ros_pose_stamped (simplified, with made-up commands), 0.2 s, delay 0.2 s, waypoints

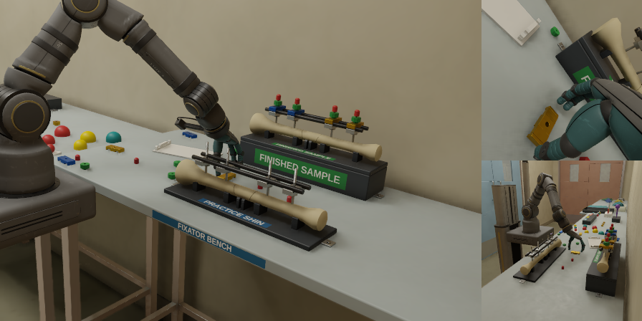R 487 -213 29, 0 -12 -99, 100 4 0, 62, tips 12 2 105, 20 77 106, 6 77 105. Base. Camera -409 -929 423, 76 57 -31, 62 -78 7
pose: {position: {x: 0.4873, y: -0.2126, z: 0.0292}, orientation: {x: 0.691, y: 0.721, z: -0.042, w: 0.044}}
gripper: {position: 0.0624}
thumb: {thumb_x: 0.0124, thumb_y: 0.0016, thumb_z: 0.1045}
index: {index_x: 0.0201, index_y: 0.0765, index_z: 0.1057}
middle: {middle_x: 0.0058, middle_y: 0.0767, middle_z: 0.1054}
base: {forward: 0.0000, left: 0.0000, turn_left: 0.000}

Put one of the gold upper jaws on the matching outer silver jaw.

pose: {position: {x: 0.4865, y: -0.2126, z: 0.0129}, orientation: {x: 0.691, y: 0.721, z: -0.043, w: 0.044}}
gripper: {position: 0.0506}
thumb: {thumb_x: 0.0125, thumb_y: 0.0089, thumb_z: 0.1046}
index: {index_x: 0.0201, index_y: 0.0724, index_z: 0.1057}
middle: {middle_x: 0.0058, middle_y: 0.0692, middle_z: 0.1054}
base: {forward: -0.0003, left: 0.0004, turn_left: 0.000}
